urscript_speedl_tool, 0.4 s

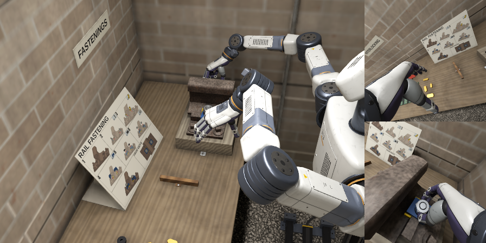R 92 1065 1446, -3 94 -34, -99 1 11, 36, tips 15 21 125, 24 71 126, 6 73 126, -10 40 66, -22 39 60. L 64 824 862, 0 100 0, 100 0 -6, 96, tips 15 12 123, 21 -106 124, 4 -106 125, -13 -107 122, -28 -104 102. Base. Camera 1223, -4 66 75, 100 6 0

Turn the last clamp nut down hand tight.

speedl(in_tool([0.000, 0.000, -0.002, 0.02, 0.01, -0.11]), a=5) # right
rq_move(203) # right
set_thumb([0.005, 0.045, -0.016]) # right
set_index([-0.004, -0.014, -0.006]) # right
set_middle([0.000, -0.012, -0.009]) # right
set_ring([0.000, 0.000, -0.007]) # right
set_little([0.002, 0.002, -0.005]) # right
speedl(in_tool([0.000, 0.000, 0.000, 0.00, 0.00, 0.00]), a=5) # left
rq_move(0) # left
set_thumb([0.000, 0.000, 0.000]) # left
set_index([0.000, 0.000, 0.000]) # left
set_middle([0.000, 0.000, 0.000]) # left
set_ring([0.000, 0.000, 0.000]) # left
set_little([0.000, 0.000, 0.000]) # left
set_base([0.000, 0.000, 0.000])
